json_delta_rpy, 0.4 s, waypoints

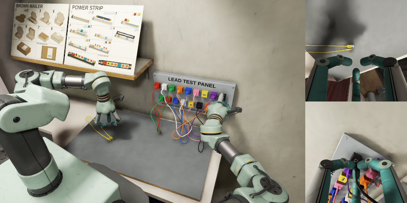R 767 -136 249, 98 18 0, 0 -1 -100, 6, tips 0 -11 132, 9 6 132, -10 6 132. L 454 305 142, 0 0 -100, 24 -97 0, 22, tips 0 19 133, 16 -9 132, -17 -9 133. Base. Camera -53 -350 799, 66 50 -56, 57 -82 -6

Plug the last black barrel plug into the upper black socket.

{"right": {"position": {"x": 17.8, "y": 3.1, "z": 0.7}, "rotation": {"roll": 0.2, "pitch": 0.1, "yaw": 0.1}, "grip": 0.00, "thumb": {"thumb_x": 0.0, "thumb_y": 13.9, "thumb_z": -10.0}, "index": {"index_x": -21.8, "index_y": -9.2, "index_z": -20.0}, "middle": {"middle_x": 19.2, "middle_y": -12.0, "middle_z": -18.0}}, "left": {"position": {"x": -0.5, "y": 0.0, "z": 0.3}, "thumb": {"thumb_x": 0.0, "thumb_y": 0.5, "thumb_z": 0.0}, "index": {"index_x": 0.2, "index_y": -0.2, "index_z": 0.2}, "middle": {"middle_x": 0.0, "middle_y": 0.1, "middle_z": 0.1}}}
